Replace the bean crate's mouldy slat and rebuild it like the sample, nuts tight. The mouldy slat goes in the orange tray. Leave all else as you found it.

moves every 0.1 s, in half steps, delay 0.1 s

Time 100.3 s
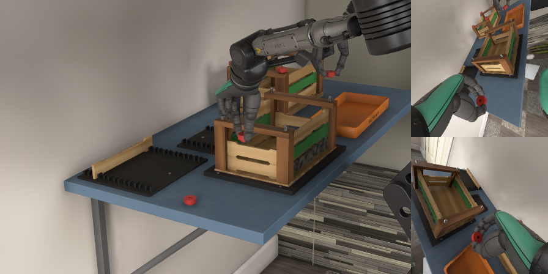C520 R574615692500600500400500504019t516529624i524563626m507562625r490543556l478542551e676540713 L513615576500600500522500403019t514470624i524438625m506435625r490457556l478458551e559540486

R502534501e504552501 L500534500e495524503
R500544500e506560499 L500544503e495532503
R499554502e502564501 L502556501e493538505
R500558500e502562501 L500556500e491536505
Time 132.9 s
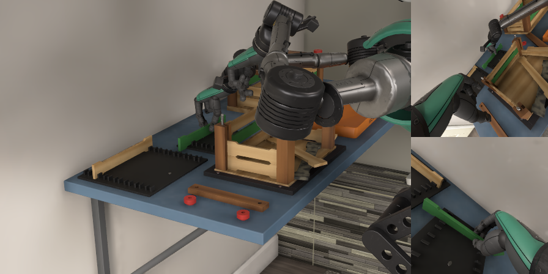C520 R493656706497600507416494554002t515536624i525553626m505553625r489543556l478542551e600608701 L519610615500600500562500421050t515497627i520407627m505457594r490460566l479461560e527579512

Lm500500494
Lm500499496
Lm500499496
hold
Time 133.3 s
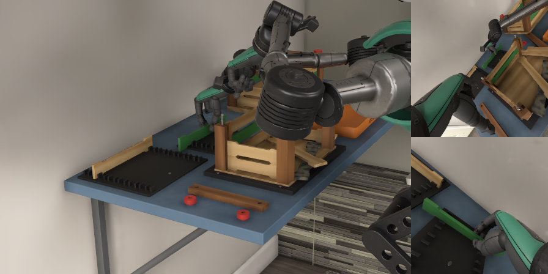C520 R493656706497600507416494554002t515536624i525553626m505553625r489543556l478542551e600608701 L519610615500600500562500421070t515512623i515396624m506457577r490460566l479461560e527579512

hold
hold
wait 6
R502504501t502515495m500494498 L500520500t499494501i500502500
R502502501t501506498i499496499m500498499 L500544500500502500500t499488501i500507501
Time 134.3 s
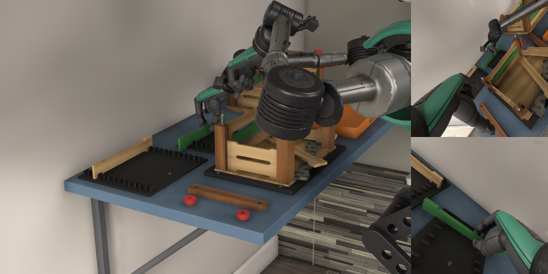C520 R493656706497600507416494554002t515536624i525553626m505553625r489543556l478542551e600608701 L519610615500600500562500421071t516512623i515396624m506456574r490460566l479461560e527579512

Rt500499500i500501500m500501500 L499568502500512500500t500485501i500512501
Rt500499500i500501500 L502580504500522500500t500487496
Rt500499500i500502500m500502500 L510562516500524500500t500488490
R500498500t500498500i500502500m500502500 L520534532501522498500t501488483i500506490
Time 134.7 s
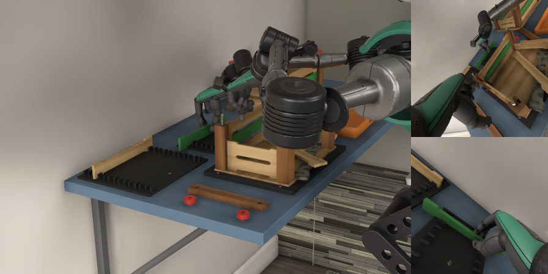C520 R493656706498600507416494554006t515534624i525554626m505555626r489543556l478542551e600608701 L519624615500600500554500416047t515495623i515410626m506456574r490460566l479461560e528582510

R500478500t500496500i500505500m500505500 L526512541501532498500t501491486i500510485
R500454500t500492500i500511500m500510500r500500503l500499501 L528502545501542498500t500496492i501511483
R500424500500498500500t500495500i499509500r500498506l501498505 L527498543501548498500t500496497i501505491
R501402498500494500500t500498500m501506500r501496505l501498504e496458515 L527500543501550498500t500496499i500502501r500500499l500500499e477500535
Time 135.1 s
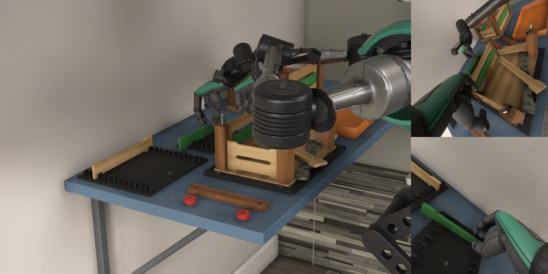C520 R493650706497600507416494554019t515528624i525562626m505562626r490543558l478541551e600607702 L524627624501600500531500405030t516484607i516422610m506456574r490460566l479461560e525585515

R500384500500492500500t500501500r500498505l501499506e496450515 L527500543503550497500t500499500i500501499r500500501l500501500
R502378501500490500500r500501503e493448512 L527498543503550497500t500498499i500502498r500500499l500501500
R507378501500488500500r500501503l500500504e496450512 L527500543501550498500t500493498i501508495m500500498r500500498l500500498
R522384502500488500500r500500502l500500502e507454516 L527500543503550500500t500500499i500501499m500500501r500499500l500499500
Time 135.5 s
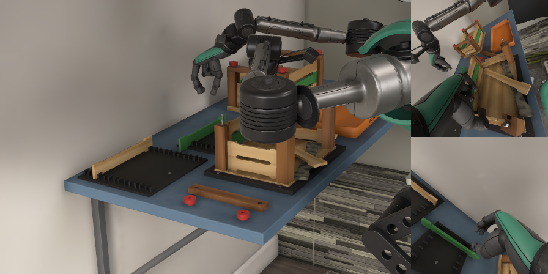C520 R493626706497600507413494549022t515528624i524565626m506566626r490541564l479539558e599598705 L530627633503600501494501400026t516481606i516424608m506456574r490460566l479462559e520585524

R556412507498486499500 L527498543503548497500t500502501m500500501r500500501
R591442512497484497500r500499501 L527498543503548497500t500504501m500500501
R614474515497484497500 L529500544501550498500i500499500
R623492517497484497500 L529500544503550500500
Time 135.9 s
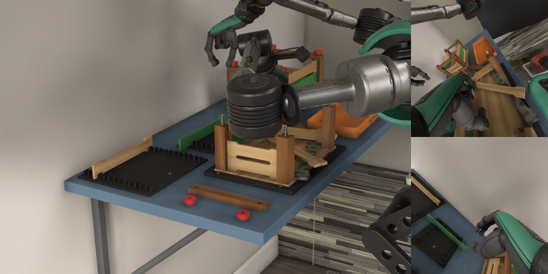C520 R507609707496600505408494539022t515528624i524565626m506566626r490540566l478539559e607592711 L536627642505600501460503408026t516481607i516425608m506456574r490460566l478460559e515587536

R624502515497486495500 L527500543501550498500
R625502514497486495500 L527498543501550498500
R625502514495486496500e626492525 L526498544501550498500
R625502514495484496500e634482516 L527504543503548497500
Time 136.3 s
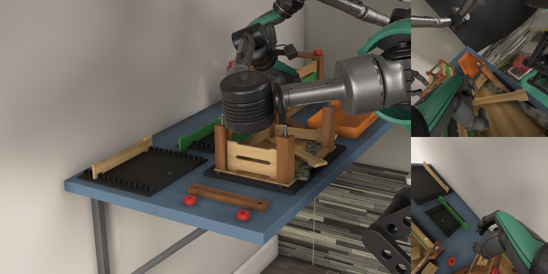C520 R529609710497600504405496531022t515528624i524565626m506566626r490540566l478539559e630594720 L541627650506600500433504426026t516482606i516425608m506456574r490460566l478460559e513591552

R624502515495484496500e634472503 L527526540503546497500
R624504515495486496500 L522550536501540498500
R618502513495486496500 L514574524502526501500e512526543
R609500511497488497500 L507584511502512501500e509530518
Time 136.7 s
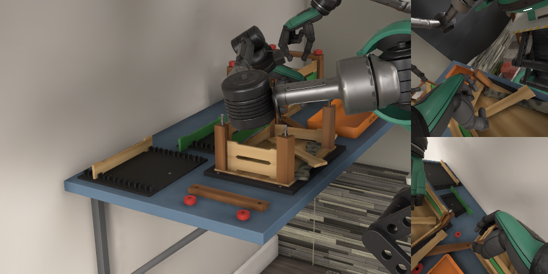C520 R558609713498600502402498519022t515528624i524565626m506566626r490540566l478539559e659589721 L546634659507600499411506454026t516482606i516425608m506456574r490460566l478460559e514595569

R586500508497490497500 L502574501e507530501
R562500506497494497500 L498556499e506524499
R532500505 L497528500
R510502503498498499500 L498512499500500500500
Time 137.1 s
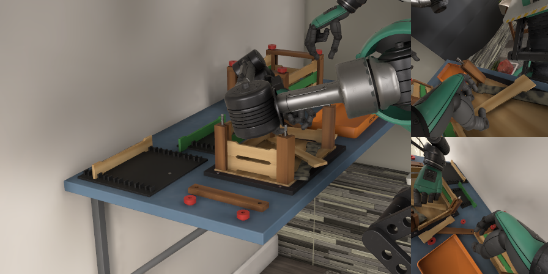C520 R575609715499600501401499513022t515528624i524565626m506566626r490540566l478539559e681577713 L547649660507600499410506457026t516482606i516425608m506456574r490460566l478460559e516600571

hold
hold
L500498500
hold
L502498501
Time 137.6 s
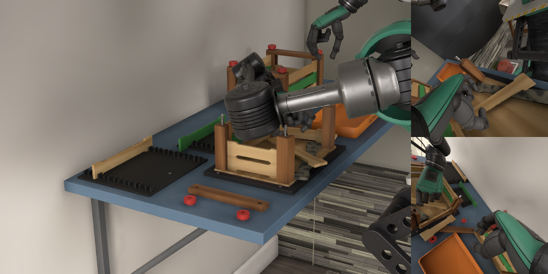C520 R575609715500600500401500512022t515528624i524565626m506566626r490540566l478539559e682577712 L547649660507600499410506457026t516482606i516425608m506456574r490460566l478460559e516601571

R501500498 L502498501
hold
L500498500
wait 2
L498512499
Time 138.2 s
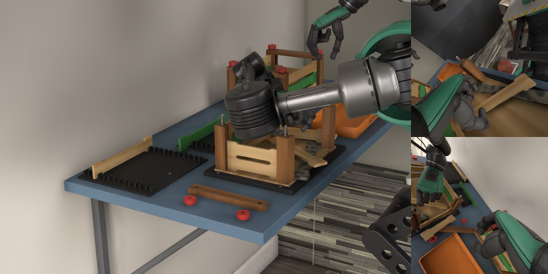C520 R575609715500600500401500512022t515528624i524565626m506566626r490540566l478539559e683576712 L547649660507600499410506457026t516482606i516425608m506456574r490460566l478460559e516601571

L497526497498500499500
R500500500 L498534496
L498532496498500499500
L498530499
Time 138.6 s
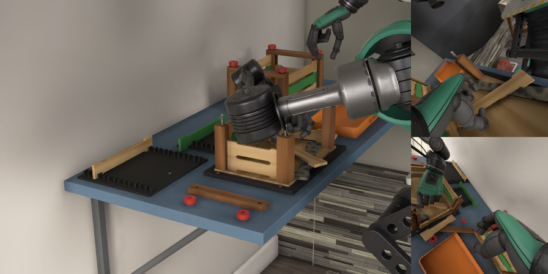C520 R575609715500600500401500512022t515528624i524565626m506566626r490540566l478539559e683576712 L546654659508600498410506457026t516482606i516425608m506456574r490460566l478460559e517603571

L500530500
L500526500
L498518499
L498510499
